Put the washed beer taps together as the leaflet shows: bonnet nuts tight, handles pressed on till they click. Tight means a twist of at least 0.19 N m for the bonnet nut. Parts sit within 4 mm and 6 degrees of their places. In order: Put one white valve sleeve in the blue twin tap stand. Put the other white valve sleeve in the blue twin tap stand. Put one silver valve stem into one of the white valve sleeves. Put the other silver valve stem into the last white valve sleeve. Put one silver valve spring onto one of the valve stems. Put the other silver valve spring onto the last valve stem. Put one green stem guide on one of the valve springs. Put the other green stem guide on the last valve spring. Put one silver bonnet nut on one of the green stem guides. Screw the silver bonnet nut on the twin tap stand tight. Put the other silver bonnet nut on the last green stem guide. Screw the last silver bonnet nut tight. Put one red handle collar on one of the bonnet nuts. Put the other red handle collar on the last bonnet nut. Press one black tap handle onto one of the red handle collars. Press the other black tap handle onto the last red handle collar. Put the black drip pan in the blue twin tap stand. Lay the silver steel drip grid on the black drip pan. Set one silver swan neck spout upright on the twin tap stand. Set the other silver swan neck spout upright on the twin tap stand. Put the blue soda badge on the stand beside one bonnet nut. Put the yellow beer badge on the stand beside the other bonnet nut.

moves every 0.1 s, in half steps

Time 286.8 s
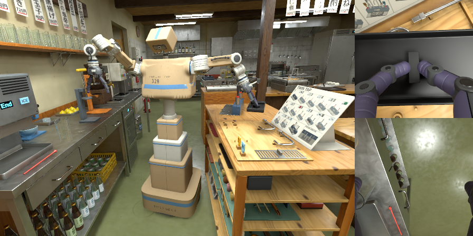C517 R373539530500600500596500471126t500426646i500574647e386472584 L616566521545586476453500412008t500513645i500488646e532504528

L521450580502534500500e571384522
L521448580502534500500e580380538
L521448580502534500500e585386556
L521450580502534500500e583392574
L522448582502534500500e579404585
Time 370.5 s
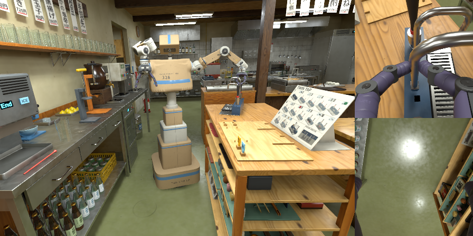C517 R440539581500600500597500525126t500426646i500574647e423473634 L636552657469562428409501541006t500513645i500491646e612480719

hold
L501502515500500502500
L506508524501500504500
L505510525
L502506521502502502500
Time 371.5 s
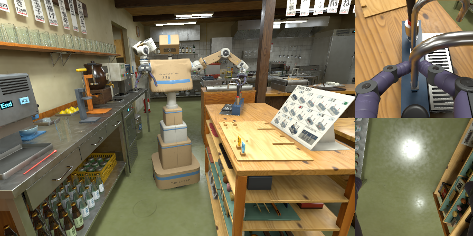C517 R440539581500600500597500525126t500426646i500574647e423473634 L637555662466562429409498542006t500513645i500491646e614484723

L499500504
L499504504
L498506502
L496508501e502506502
L496508501
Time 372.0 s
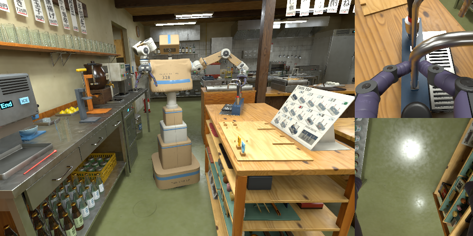C517 R440539581500600500597500525126t500426646i500574647e423473634 L638558662466562429409498542006t500513645i500491646e615485723

hold
L497498504
hold
hold
L496506501
L496516501
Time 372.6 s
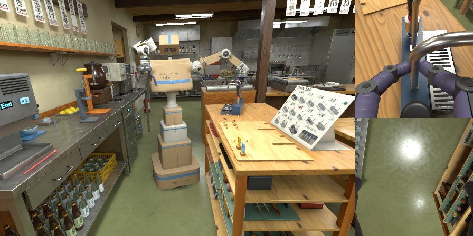C517 R440539581500600500597500525126t500426646i500574647e423473634 L638559662466562429409498542006t500513645i500491646e615486723

L498518502
L497512504
L495506503
hold
hold
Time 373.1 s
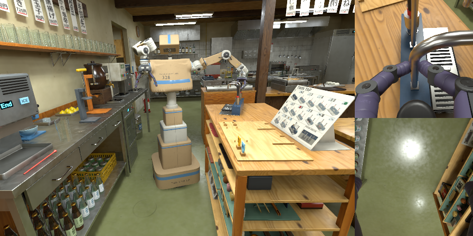C517 R440539581500600500597500525126t500426646i500574647e423473634 L638563662466562429409498542006t500513645i500490646e616488723

hold
Lt500488494i500515494
Lt500496498i500505498
Lt500501500i500499500
Lt500503500i500497500
Lt500505500i500495500
Lt500508500i500490500
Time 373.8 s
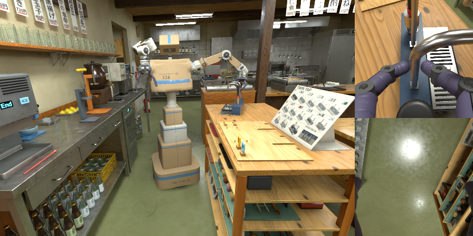C517 R440539581500600500597500525126t500426646i500574647e423473634 L638563662466562429409498542015t500518645i500486646e616489723

Lt500506500i500492500
Lt500502500
hold
hold
L503478515
L509456528
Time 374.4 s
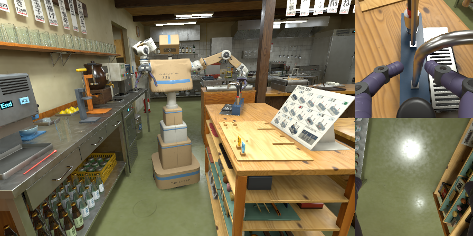C517 R440539581500600500597500525126t500426646i500574647e423473634 L638562663466562429409498541026t500522646i500479647e616488724

L507430526t500497499i500507498
L501412516502498498500t500498500i500502500
L491416504518484493500t500495499i500508498
L481432494535470487500t500500501i500498501e412378429
L474448489548460485500
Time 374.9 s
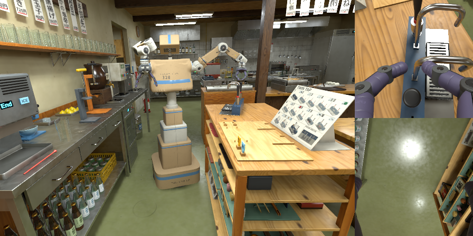C517 R440539581500600500597500525126t500426646i500574647e423473634 L639542666478573435405498530016t500518645i500485645e604467719

L476462489553456488500
L480470488555454493500
L480474488556454497500
L478476487556454503500
L476478485556454507500
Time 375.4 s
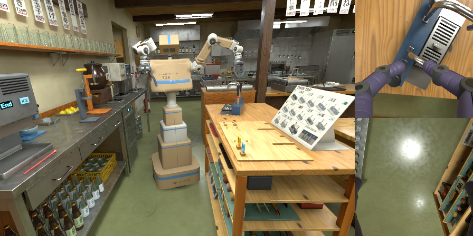C517 R440539581500600500597500525126t500426646i500574647e423473634 L634536664501597477401498486022t500519646i500481647e578456695

L475478483555454513500
L475478483550456514500
L478480487535468511500
L479482492519482508500
L484488497
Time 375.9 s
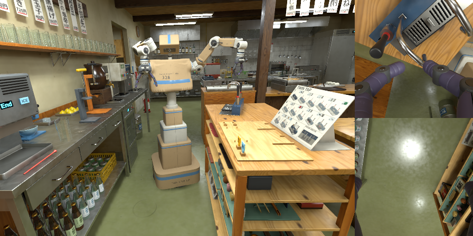C517 R440539581500600500597500525126t500426646i500574647e423473634 L628531660492599515411500454022t500519646i500481647e585461693

hold
L495496503500500500500
hold
hold
B502500499
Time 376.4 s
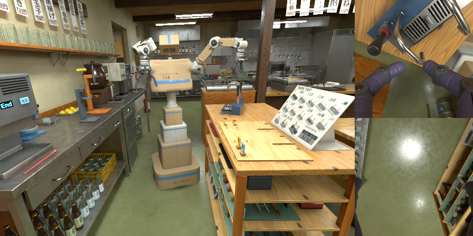C517 R440539581500600500597500525126t500426646i500574647e423473634 L627530660492599515412500453022t500519646i500481647e585461693

B504500498
B507500497
B510500495
B513499494
B516499493
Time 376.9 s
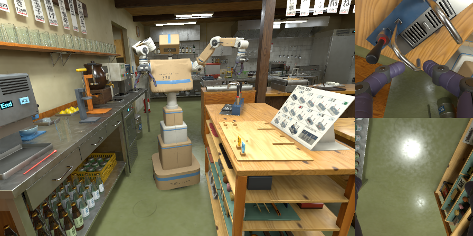C517 R439539577500600500597500523126t500426646i500574647e423473630 L627530653492599515411500455022t500519646i500481647e586461687

L496498501 B518500491
B521500489
B524499489
R497500504 B526499488
L496496501 B528499486
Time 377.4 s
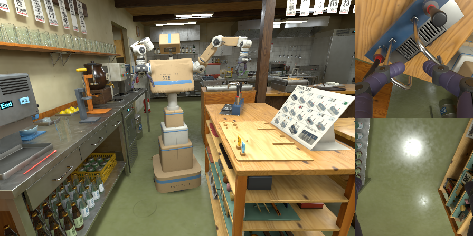C517 R436539567500600500598500519126t500426646i500574647e422473621 L627530635493599516409500458022t500519646i500481647e587461671

B531499485
B533499484
B535498483
B537498482
B539499481
